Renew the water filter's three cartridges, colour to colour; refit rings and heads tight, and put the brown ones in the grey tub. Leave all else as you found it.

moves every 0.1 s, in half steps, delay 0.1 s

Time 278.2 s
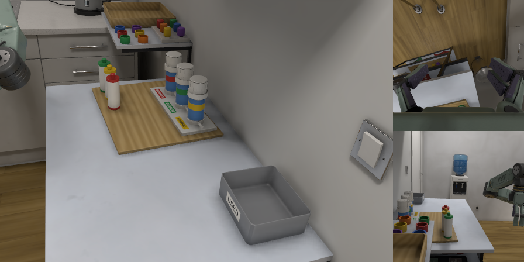C532 R342633558500600500495500600120e377610484

hold
R500494500
R500480500e500482500
R500464500e500464500
R500456500e500456500
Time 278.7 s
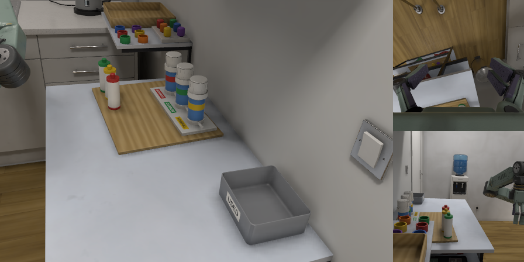C532 R342627558500600500495500600120e377605484

R500456500e500456500
R500460500e500458500
R500474500e502472499
R500492500e502490499
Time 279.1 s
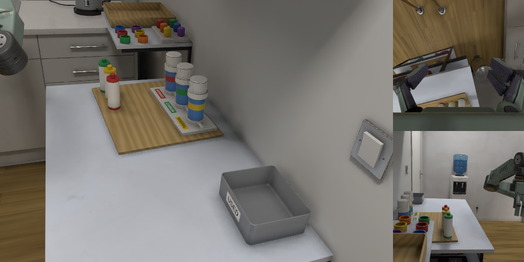C532 R342620558500600500495500600120e377597484

hold
hold
hold
hold
R521496489500508500462e498472470
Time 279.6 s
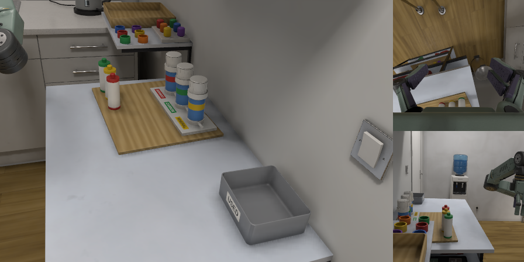C532 R342620558500600500495500600120e377597484

R547494478500516500500e497450436
R574492464500526500500e498454418
R590492455500532500500e502480423
R597494452500534500500e503494427
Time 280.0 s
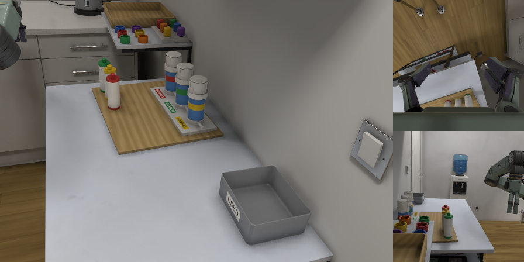C532 R353619552500600500509500600103e377589469

R597496452500534500500e494478426
R595494453500534500500e489474433
R594492451500534500500
R594494451499534498500
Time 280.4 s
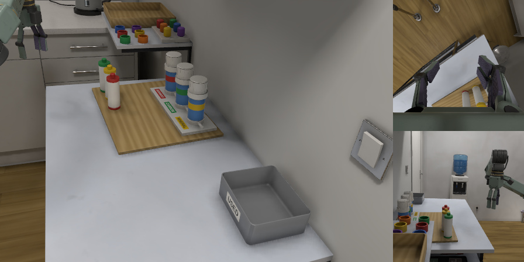C532 R375618541499600500535500594082e376586455

R594494451499534498500
R596492450499534498500
R594492451500534500500
R596492450499534498500
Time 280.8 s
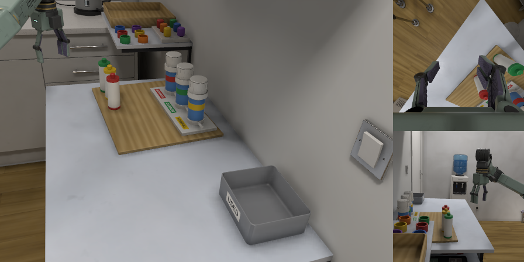C532 R396616531499600500558500582082e375586448

R592490452499534498500
R594488451499534498500
R596488450499534498500
R594488451499534498500
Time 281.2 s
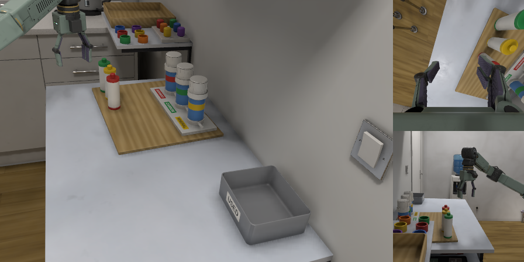C532 R417614520499600500577501564082e375585447

R587488454499532498500
R570492466499526498500
R549496477499518498500
R526498489
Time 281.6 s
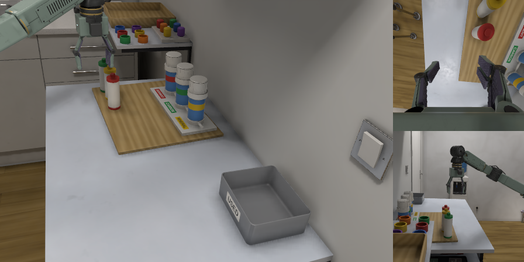C532 R434612510499600500589501546082e375585452

R508498499501502497500
hold
R498500501499500498500
hold
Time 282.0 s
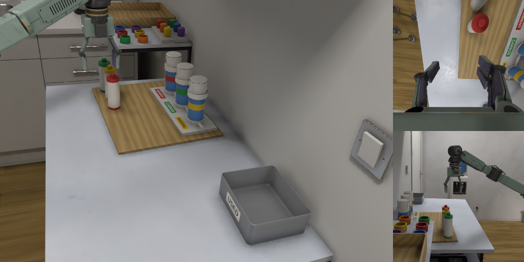C532 R436612510500600500590500544082e375585452

hold
hold
B506500503
B516499508
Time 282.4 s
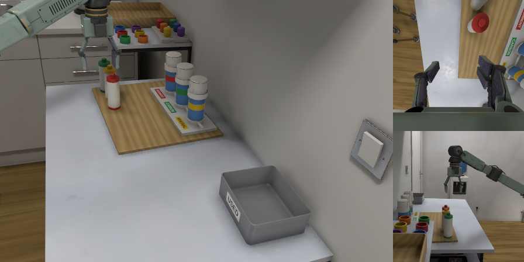C532 R436612510500600500590500544082e376585452

B528498513
B539497518
B548497523
B555497527
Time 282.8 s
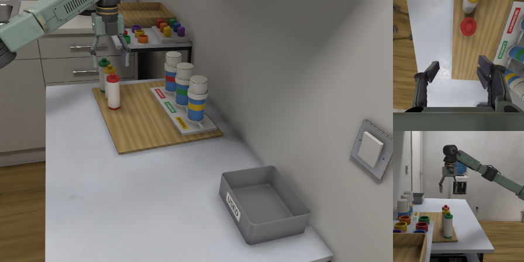C532 R446611518500600500588500548082e392585459

B561496530
B564496531
B566497532
B565497531
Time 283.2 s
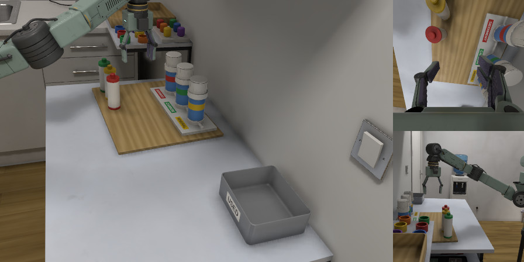C532 R467612538500600500583500555082e419585474

B562497530
B555497527
B549497525
B540497520
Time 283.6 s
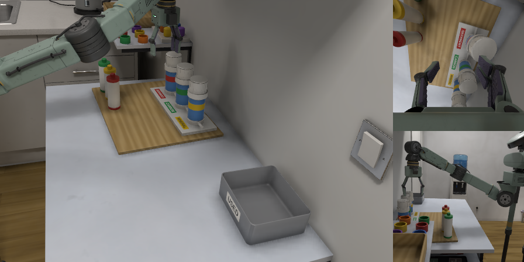C532 R487612561500600500577500563082e442585490

B532498515
B520499510
B509499505
hold
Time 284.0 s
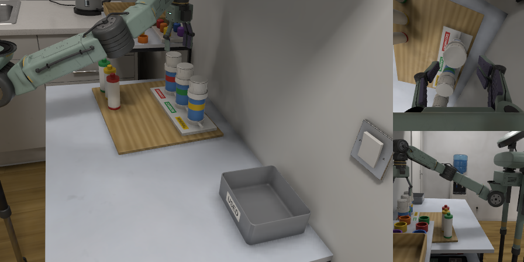C532 R494612569500600500575500566082e451585497

hold
hold
hold
hold
